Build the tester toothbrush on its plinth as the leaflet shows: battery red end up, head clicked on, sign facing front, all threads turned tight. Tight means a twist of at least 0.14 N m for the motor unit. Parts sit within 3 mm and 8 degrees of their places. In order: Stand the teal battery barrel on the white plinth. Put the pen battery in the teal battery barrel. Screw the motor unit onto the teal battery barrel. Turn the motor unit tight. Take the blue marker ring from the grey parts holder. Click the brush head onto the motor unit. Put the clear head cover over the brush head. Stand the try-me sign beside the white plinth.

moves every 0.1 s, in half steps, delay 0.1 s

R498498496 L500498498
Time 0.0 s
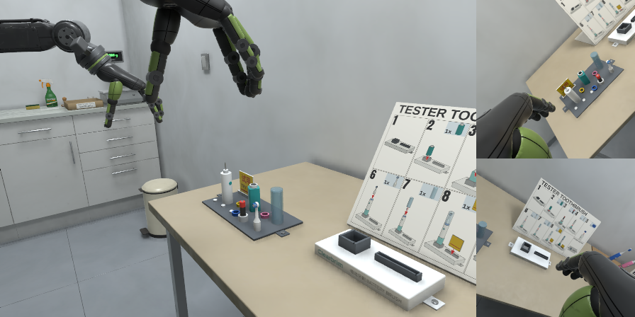C516 R489509356500600500594500533096t515488623i521606624m504606625r487607622l472604602e486466273 L437533454499600499405499468096t515512623i521394624m504394625r487393622l472396602e339484433

hold
Ri501500500r500489501l500498501 L498496496
R500498498i502500500m501500500r500458494l502476507 L498496496
Rm502500500r502436467l506446496
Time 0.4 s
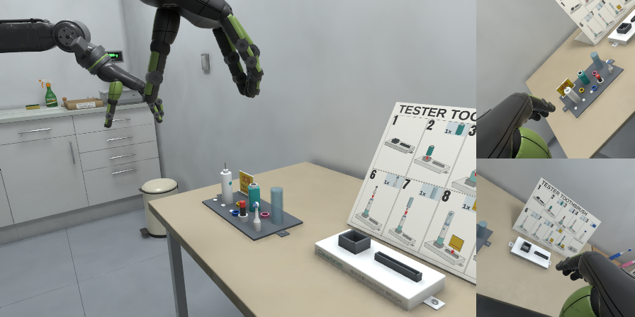C516 R489509356500600500594500533096t515488623i522605624m504606625r487600622l472603603e486466272 L437533454499600499405499468096t515512623i521394624m504394625r487393622l472396602e340484433

Rm502500500r503448447l507438468
Ri501500500r502475456l504461454
Rl502488462
hold
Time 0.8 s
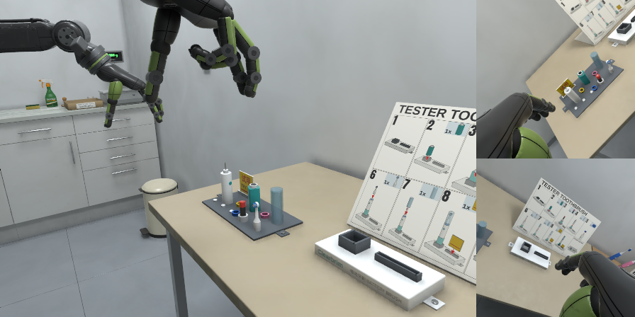C516 R489509356500600500594500533096t515488623i523605624m506606625r490540572l478538570e486466273 L437533454499600499405499468096t515512623i521394624m504394625r487393622l472396602e339484433

Rr500501495l501500494
Rl500500498 B502502501
B506509504
B511518508
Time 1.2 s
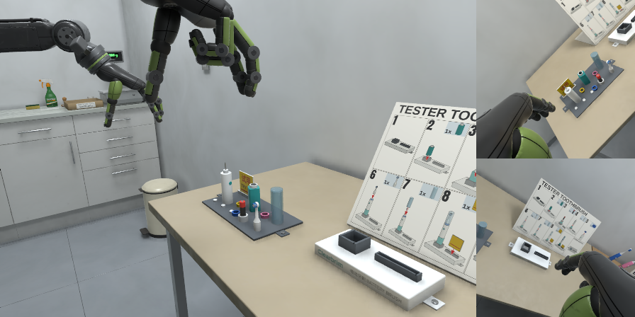C516 R489509356500600500594500533096t515488623i524605624m506606625r490540567l479539560e487466273 L437532454499600499405499468096t515512623i521394624m504394625r487393622l472396602e340484433

R500500506 B516526512
B521534515
B525541518
B528547521
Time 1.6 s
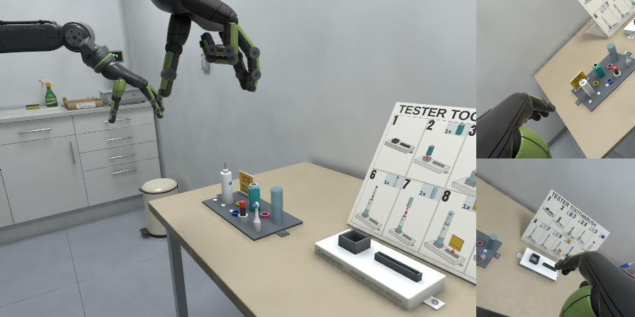C516 R490509374500600500593500537096t515488623i524605624m506606625r490540567l478539560e491466289 L435532471499600499407499464096t515512623i521394624m504394625r487393622l472396602e338484444

B530551523
B532554524
B533555525
B533555525
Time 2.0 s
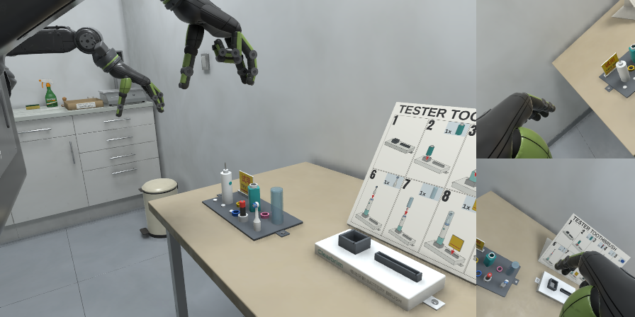C516 R491509408500600500590500543096t515488623i524605624m506606625r490540567l478539560e497466321 L429533500499600499410499457096t515512623i521394624m504394625r487393622l472396602e335484465

B532553524
B530550522
B528546521
B525540518
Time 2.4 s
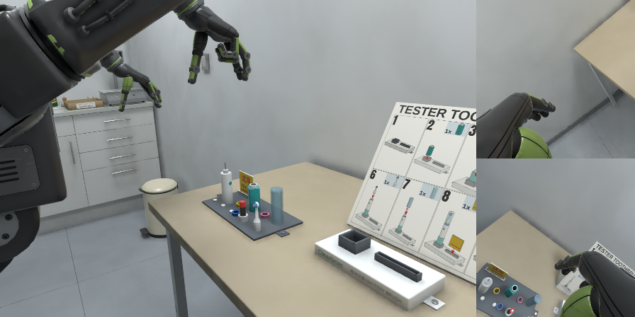C516 R489509442500600499587500550096t515488623i524605624m506606625r490540567l478539560e502466356 L421533529499600499413499451096t515512623i521394624m504394625r487393622l472396602e329484487

B521533515
B516526512
B511518508
B505509504
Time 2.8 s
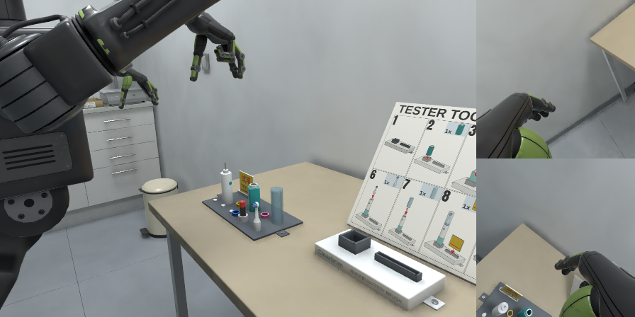C516 R487509462500600499584500554096t515488623i524605624m506606625r490540567l478539560e504466378 L415533546500600499415499447096t515512623i521394624m504394625r487393622l472396602e324483502

hold
hold
hold
hold
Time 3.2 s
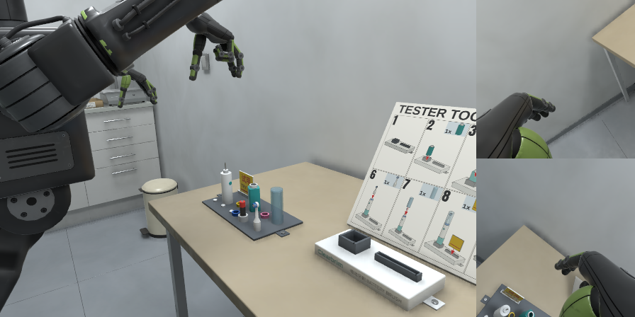C516 R487509462500600500584500554096t515488623i524605624m506606625r490540567l478539560e504466381 L414532546500600499415499447096t515512623i521394624m504394625r487393622l472396602e324483504

hold
hold
hold
hold
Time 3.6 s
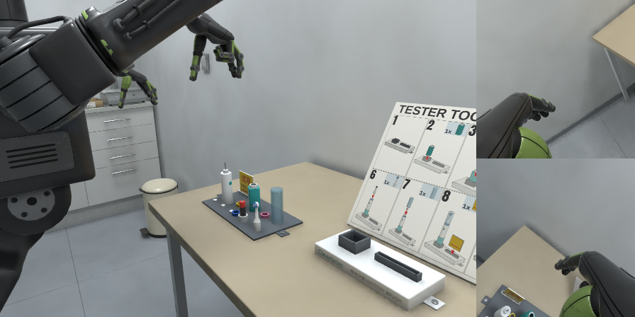C516 R487509464500600499584500554096t515488623i524605624m506606625r490540567l478539560e504466382 L414533548500600499415499447096t515512623i521394624m504394625r487393622l472396602e324484504

hold
R500500496t500501500i500499500m500499500
R506508496500504500500t500512501i500485501m500488500
R511520491500506500500i500485501
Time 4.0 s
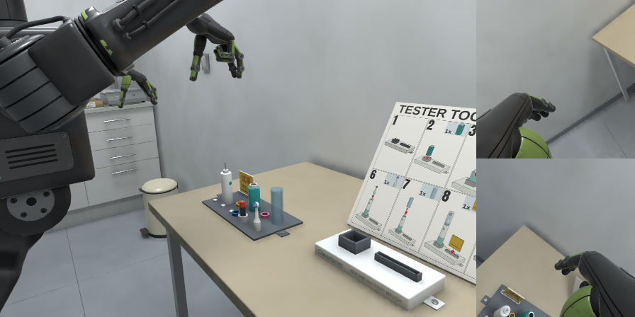C516 R487510463500600500584500554096t515488623i524604625m506606625r490540567l478539560e504466382 L414533547500600499415499447096t515512623i521394624m504394625r487393622l472396602e324484504

R519540487500510500500t500514501i500487500m500488500
R525560484500514500500t500511500i500489500m500488500
R529578482500518500500t500512500i500488500m500488500
R531590480500520500500t500513500i500488500m500488500
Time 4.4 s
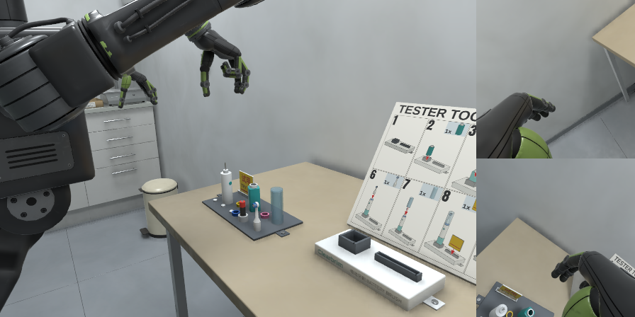C516 R492521461500600499589500546067t515505624i524586625m506589625r490540567l478539560e506470381 L414533547500600499415499447096t515512623i521394624m504394625r487393622l472396602e324484504

R533596480500522500500t500512500i500494500m500488500
R533596480502522500500t500509500i500495500m500495500
R533598480502522498500t500502500i500497500m500495500
R531596480500522498500t500502500i500497500m500497500
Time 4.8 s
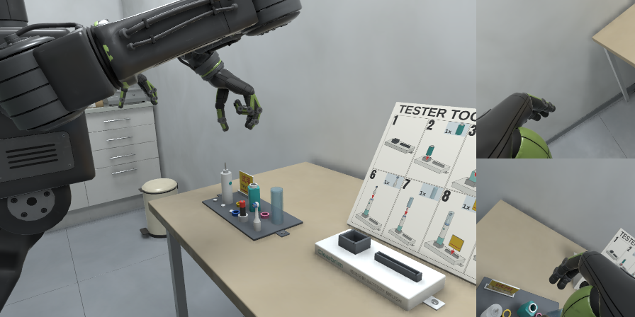C516 R499542457499600500595500531043t515518624i524576625m506577625r490540567l478539560e511480381 L414533547500600499415499447096t515512623i521394624m504394625r487393622l472396602e324484504

R527590484500520500500t500506499i500496499m500495499r500500499l501500499
R525582484500518500500t500502500i500499500m500498500l501500500
R521568486500516500500t500508499i500496500m500496499r500500498l500500499
R515554489500512500500t500498500i500501500m500501500r501500500l500500501
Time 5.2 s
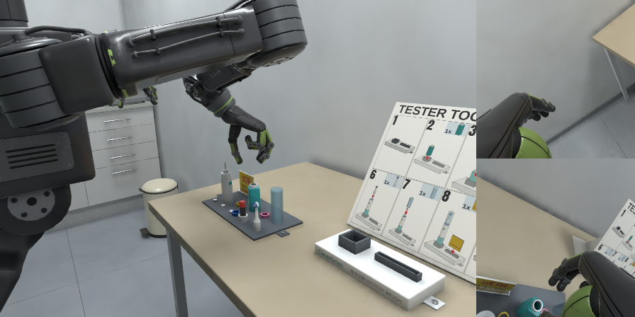C516 R505562454499600500599501516036t515522624i524573625m506573625r490540566l479539559e513491383 L414533547500600499415499447096t515512623i521394624m504394625r487393622l472396602e324484504

R510538493500508500500i500501500r500500501
R506526494r500500501l500500501
R502512496
hold
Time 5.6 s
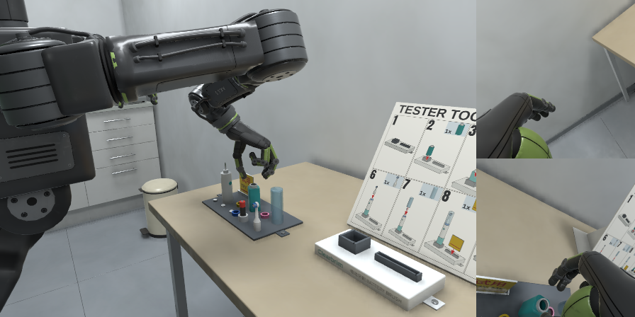C516 R507570453499600499599501511038t515520624i524573625m506574625r490540566l479539560e514497384 L414533547500600499415499447096t515512623i521394624m504394625r487393622l472396602e324484504

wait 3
R500496496
hold
R500496496
hold
hold
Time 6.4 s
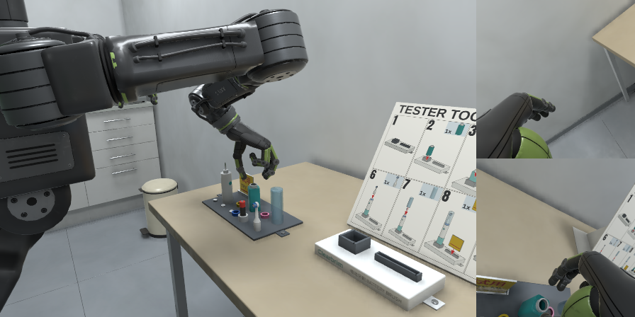C516 R507570453499600500599501511038t515520624i524573625m506574625r490540566l478539560e514497384 L414533547500600499415499447096t515512623i521394624m504394625r487393622l472396602e324484504

hold
R498506496
R496514496502498498500
R494522496502496498500
R496530496500496500500
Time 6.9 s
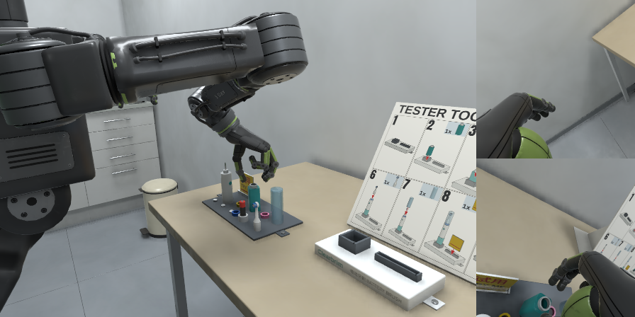C516 R506572452500600500599500512038t515520624i524573625m506574625r490540566l478539560e514498384 L414533547500600499415499447096t515512623i521394624m504394625r487393622l472396602e324484504

R498532496500496500500
R498528496
R500520496
R500512496
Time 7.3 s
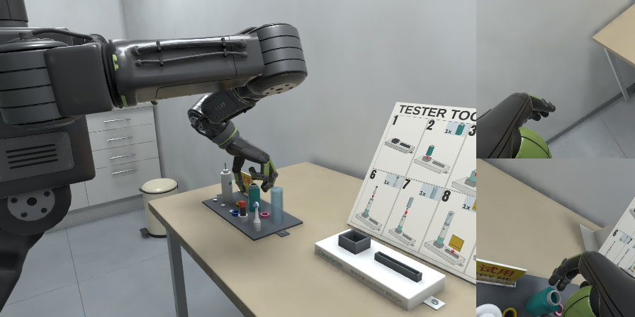C516 R506579452500600500599500514038t515520624i524573625m506574625r490540566l478539560e514501384 L414533547500600499415499447096t515512623i521394624m504394625r487393622l472396602e324484504

R500504498
R500500498
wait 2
Rt500505500i500496500m500496500
hold
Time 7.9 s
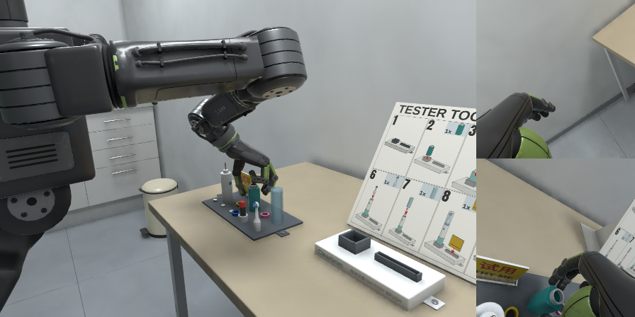C516 R506580452500600500599500515038t515520624i524573625m506574625r490540566l478539560e514503385 L414533547500600499415499447096t515512623i521394624m504394625r487393622l472396602e324484504

Ri500496500m500496500
Rt500503500i500496500m500496500
Rt500503500i500496500m500496500
Rt500503500i500496500m500496500
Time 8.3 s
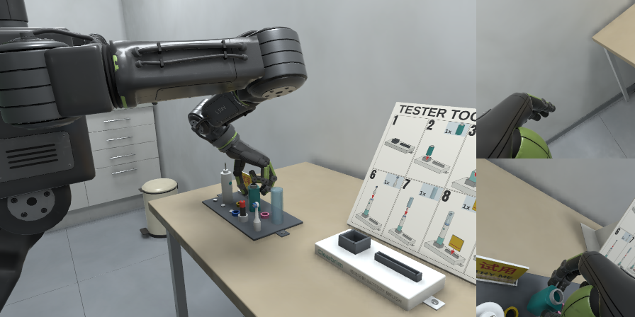C516 R506580452500600500599500514029t515525624i524569625m506569625r490540566l478539560e514503385 L414533547500600499415499447096t515512623i521394624m504394625r487393622l472396602e324484504

Rt500500501i500495500m500496500
Rt500502500i500499500m500499500
Rt501509498i499497499m500497499r500500498l501500498
R498496498t502517495i499495498m500496498r500500497l501500497
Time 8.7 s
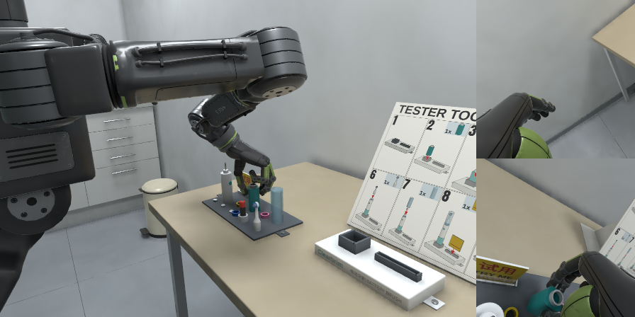C516 R506580452500600500599500514026t515525625i524565626m506566625r490540566l478539560e514503385 L414533547500600499415499447096t515512623i521394624m504394625r487393622l472396602e324484504

R498484498500498500500t501517495i499493498m500494497
R500468498t501517495i499491497m500492497r500500497l501500497
R500450496500496500500m500491497r500500497
R500434494500492500500l501500497
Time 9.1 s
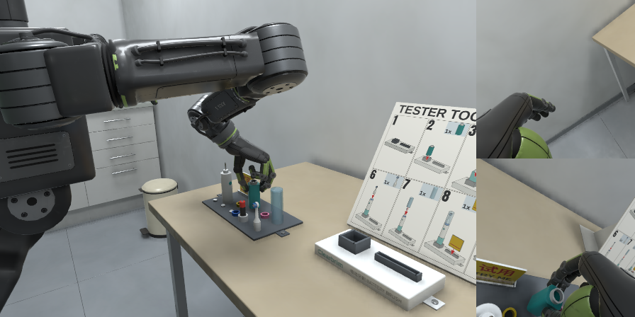C516 R506577452500600500599500515023t515528624i524566625m506566625r490540563l479539557e514501384 L414533547500600499415499447096t515512623i521394624m504394625r487393622l472396602e324484504

R507418487500490500500i499491498r500500497
R516414477500488500500
R533432453500488500500r500501497l500500498
R549454430500488502500
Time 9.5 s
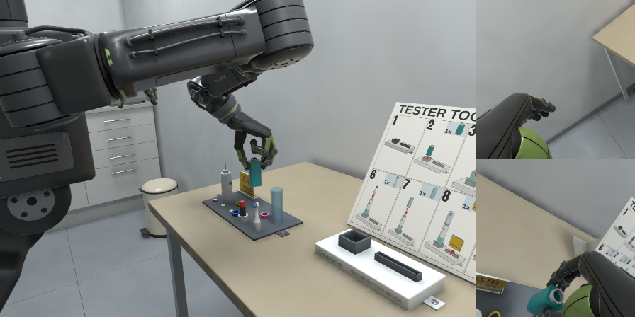C516 R508561450501600500597499522023t515528624i524566625m506566625r490540560l480539554e515491377 L414533547500600499415499447096t515512623i521394624m504394625r487393622l472396602e324484504

R558474420500488502500
R562488417500488500500r499501498l500501499
R562498419500488500500e490502394
R560502419500488500500
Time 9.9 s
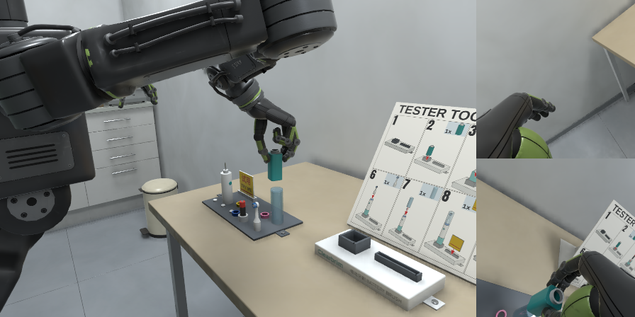C516 R520554434500600500595500531023t515528624i524566625m506566625r490541558l479539553e516488353 L414533547500600499415499447096t515512623i521394624m504394625r487393622l472396602e324484504

R560504419502488500500r500501499l500501499
R560510419502488500500
R560514419500488500500
R560516421500490498500
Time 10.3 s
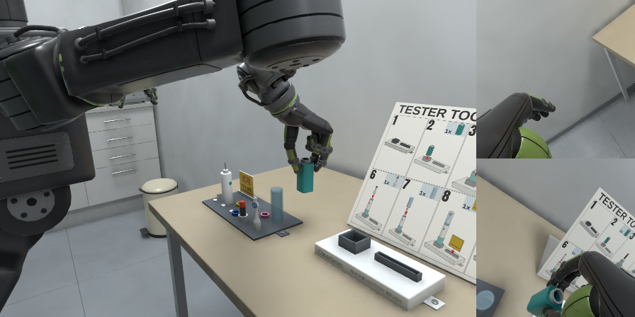C516 R534556416500600500592500540023t515528624i524566625m506566625r490542556l478541551e511492330 L414533547500600499415499447096t515512623i521394624m504394625r487393622l472396602e324484504

R555522426500490498500
R547526434500490500500
R538528449500492500500
R527530464500494500500
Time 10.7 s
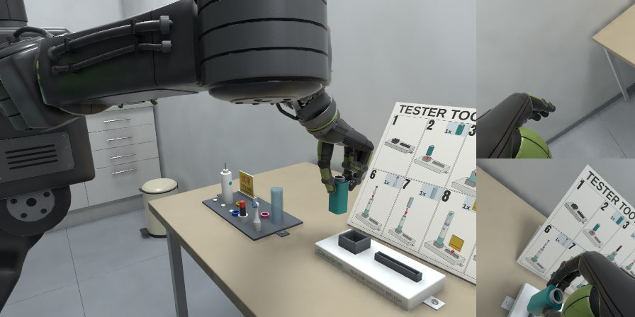C516 R546561400500600500588500547023t515528624i524566625m506566625r490542556l478541551e504497315 L414533547500600499415499447096t515512623i521394624m504394625r487393622l472396602e324484504

R516528479e496504494
R507524489
R502510498502500498500
hold
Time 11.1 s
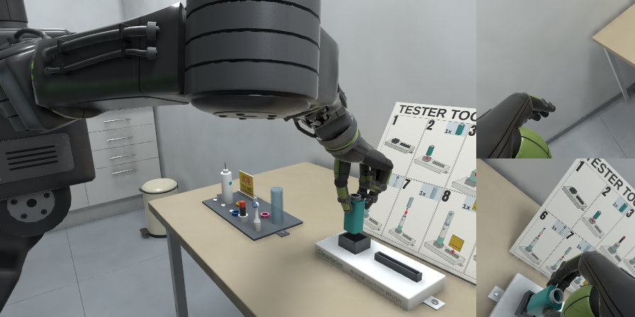C516 R550567395500600500587500550023t515528624i524566625m506566625r490542556l478541551e503499313 L414533547500600499415499447096t515512623i521394624m504394625r487393622l472396602e324484504

R498498498
hold
hold
hold
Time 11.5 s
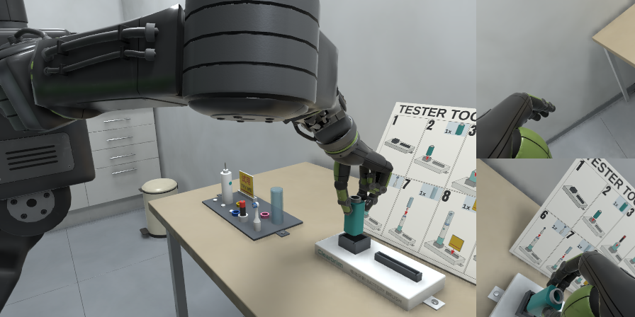C516 R550568395501600500587499550023t515528624i524566625m506566625r490542556l478541551e503499312 L414533547500600499415499447096t515512623i521394624m504394625r487393622l472396602e324484504

R500500500
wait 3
R498500500
R498504500502498498500
R500508498
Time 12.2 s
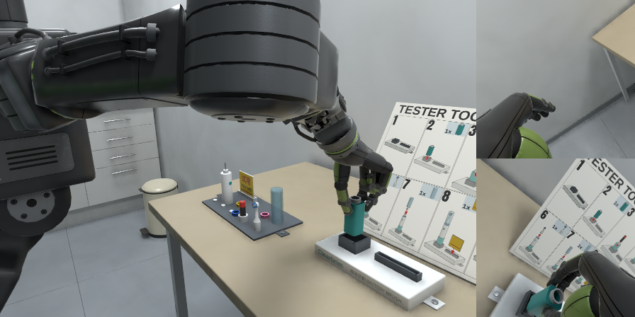C516 R550568395501600500587499550023t515528624i524566625m506566625r490542556l478541551e503499313 L414533547500600499415499447096t515512623i521394624m504394625r487393622l472396602e324484504

R500510498
R500510498
R500508498
R500508498t502516496r500501499l500501500
